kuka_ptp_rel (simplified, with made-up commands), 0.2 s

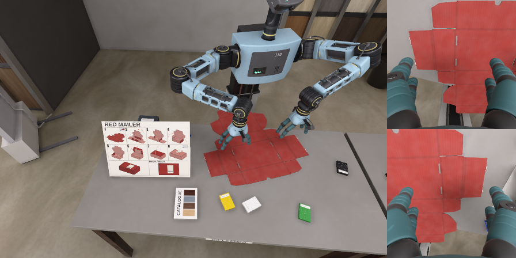R joints 91 63 -94 115 89 -87 139, 433 -245 190, 0 0 -100, 6 -100 0, 112, tips 19 -66 131, 19 66 131, -19 66 131, -19 -66 131. L joints 113 24 -117 107 106 -68 169, 418 55 191, 0 0 -100, 6 -100 0, 112, tips 19 66 131, 19 -66 131, -19 -66 131, -19 66 131. Torso joints 787. Base. Camera 1003 -533 986, -65 10 -75, 17 99 -1

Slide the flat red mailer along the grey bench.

R: PTP_REL {A1 -3.16, A2 -2.45, A3 -1.72, A4 1.54, A5 -3.41, A6 3.29, A7 4.27}
L: PTP_REL {A1 -3.16, A2 -3.82, A3 -1.26, A4 -0.85, A5 -2.87, A6 3.01, A7 3.49}
